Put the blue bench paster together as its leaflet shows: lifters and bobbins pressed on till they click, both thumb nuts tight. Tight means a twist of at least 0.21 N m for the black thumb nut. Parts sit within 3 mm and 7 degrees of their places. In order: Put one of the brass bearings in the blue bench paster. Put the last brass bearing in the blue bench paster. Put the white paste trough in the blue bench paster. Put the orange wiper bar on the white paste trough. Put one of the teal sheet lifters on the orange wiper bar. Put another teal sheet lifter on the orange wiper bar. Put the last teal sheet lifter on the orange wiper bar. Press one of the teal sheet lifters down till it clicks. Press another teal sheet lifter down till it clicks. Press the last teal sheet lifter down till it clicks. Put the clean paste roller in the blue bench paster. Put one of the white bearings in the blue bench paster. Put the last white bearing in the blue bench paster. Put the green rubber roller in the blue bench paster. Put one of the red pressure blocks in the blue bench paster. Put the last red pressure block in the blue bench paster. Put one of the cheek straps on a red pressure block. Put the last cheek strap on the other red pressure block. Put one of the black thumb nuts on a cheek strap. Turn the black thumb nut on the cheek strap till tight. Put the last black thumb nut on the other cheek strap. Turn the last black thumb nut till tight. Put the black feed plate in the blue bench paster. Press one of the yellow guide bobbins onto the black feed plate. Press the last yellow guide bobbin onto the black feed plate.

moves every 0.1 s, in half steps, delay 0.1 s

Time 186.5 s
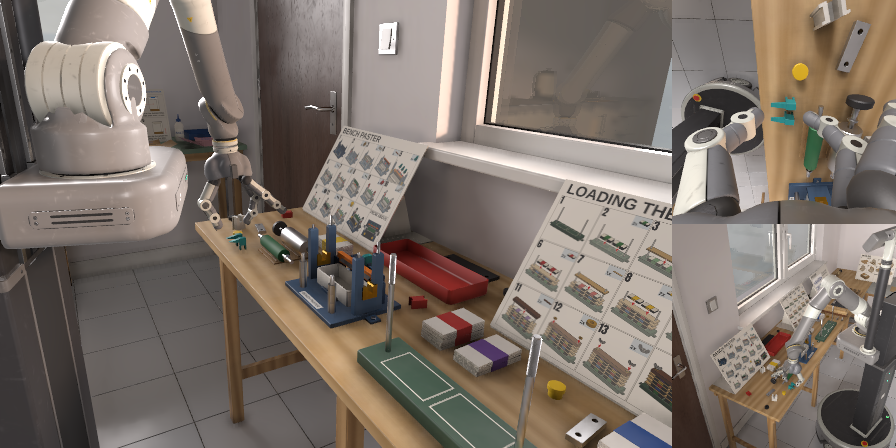C518 R434598542504600502588496546053t500460676i530625657m500537678r470625657e422446488

R500514500
R502528500
R502536500
R500536500
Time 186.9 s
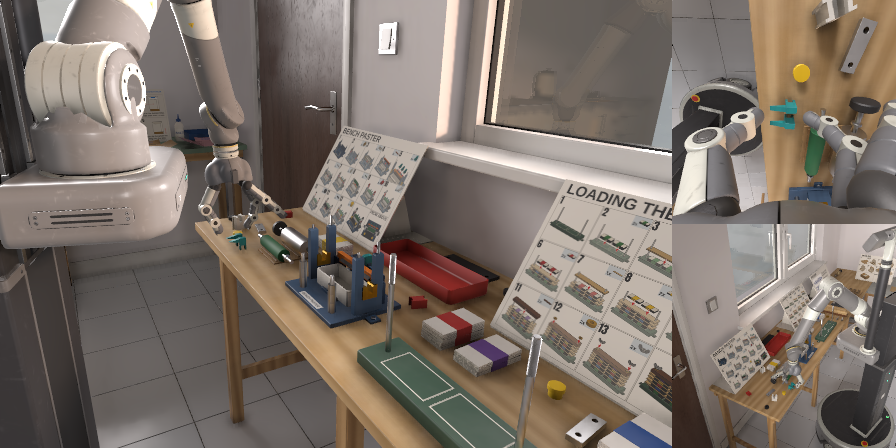C518 R435602542504600502588496546053t500460676i530625657m500537678r470625657e422448490

R498530498
R500520498t500504500m500496500
Rt500512500m500489500
R500502500500502500500m500489500
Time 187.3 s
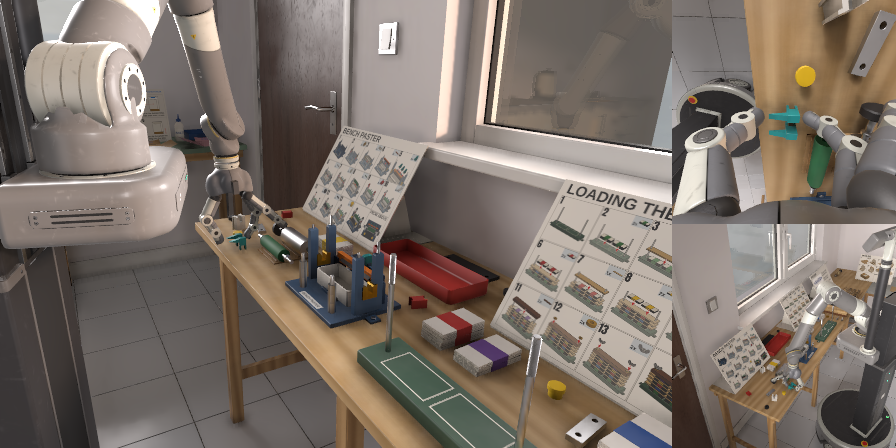C518 R435608542504600502588496546046t500464676i530625657m500533678r470625657e423452493

Rt500503500i500499501m500497500r500499501
R500500500500498500500t500503499i500494505m500494498r500494505
R500500500500498500500i500493506m500493498r500493506
Rt500506498i500493506m500491498r500493506
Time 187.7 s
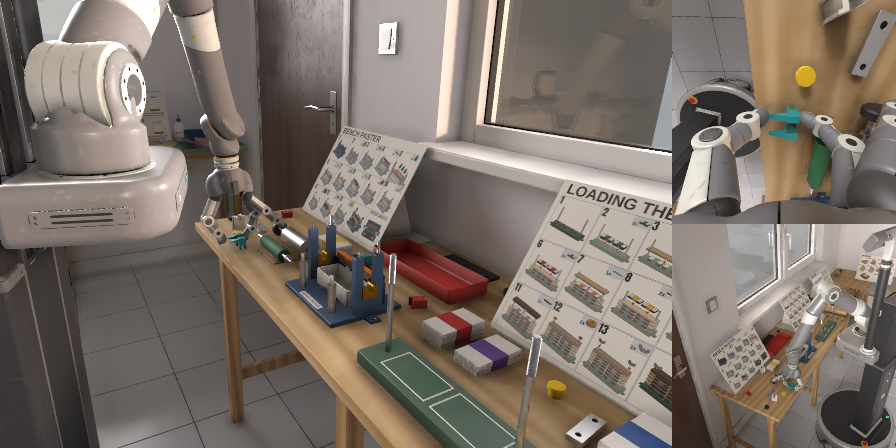C518 R434608542504600502588496546039t500467676i530620661m500530678r470620661e423453493

Ri500492506r500492506
Ri500492506r500492506
Rt500505499i500492506r500492505
Ri500492505r500493505
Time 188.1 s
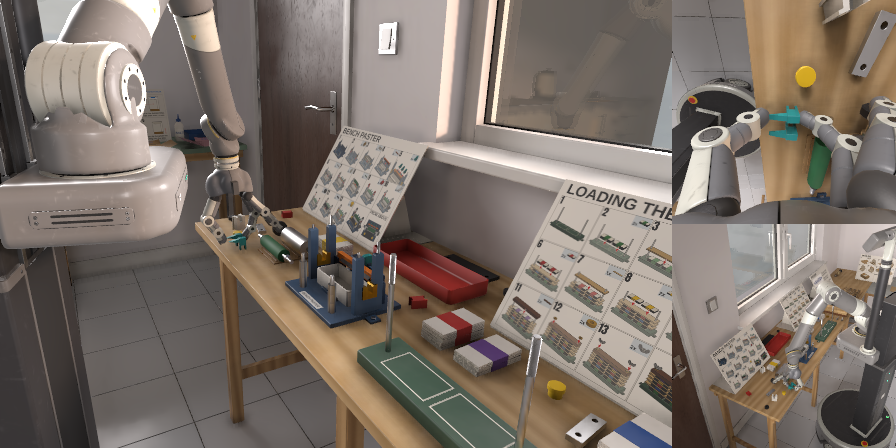C518 R434608542504600502588496546038t500468676i530613667m500530678r470612667e422453493

Ri500495503r500494504
R500498500r500494503
R500490500i500497502r500498501
R500482500i500496502r500498501
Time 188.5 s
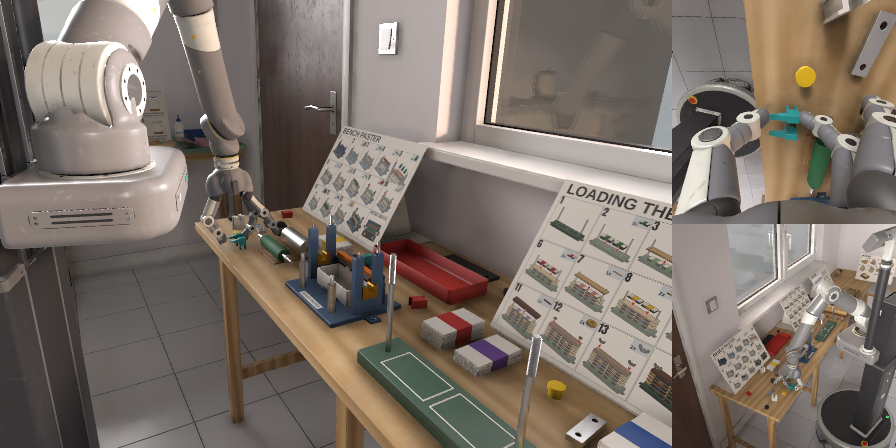C518 R434607542504600502588496546038t500468676i530606671m500529678r470604672e422452493

R500474498r500496502
R500470498r500497502
R500476500i500497501r500497501
R500484500
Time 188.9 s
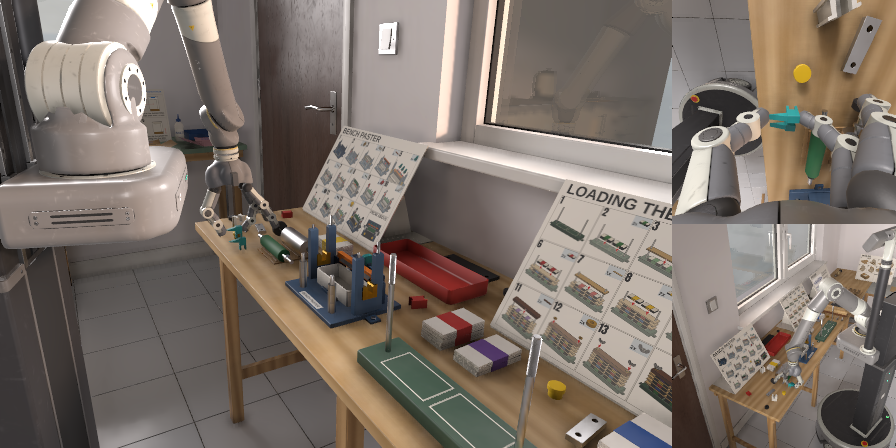C518 R434602542504600502588496546038t500468676i530602673m500529678r470602673e422449490

R500492500
hold
hold
hold
R500482498
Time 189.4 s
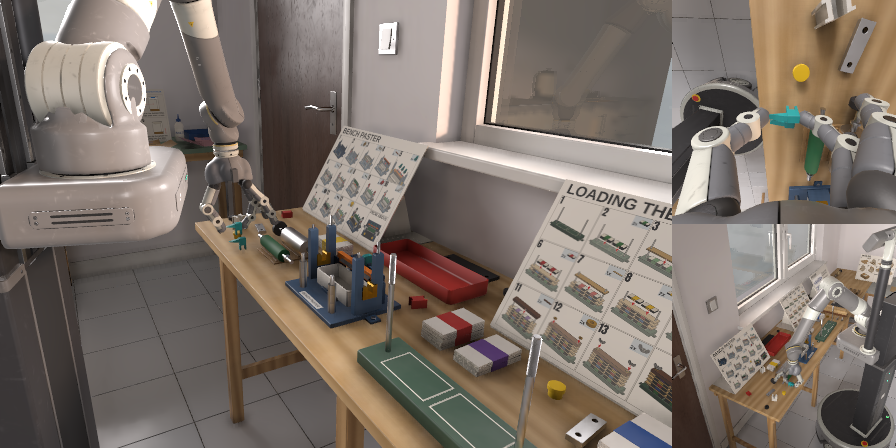C518 R434600542504600502588496546038t500468676i530600674m500529678r470600673e422447489

R500458498
R500432500
R504414499
R524410493
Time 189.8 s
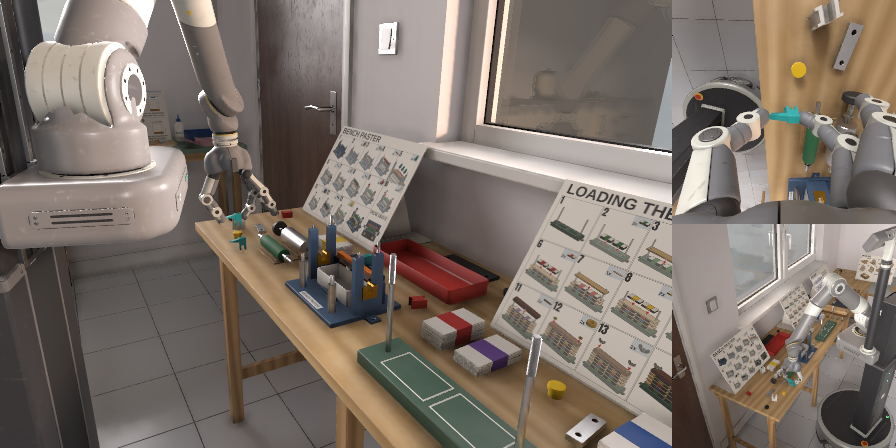C518 R434591542504600502588496546038t500468676i530600674m500529678r470600673e421442484

R549418484
R577440478
R594466476
R600486473
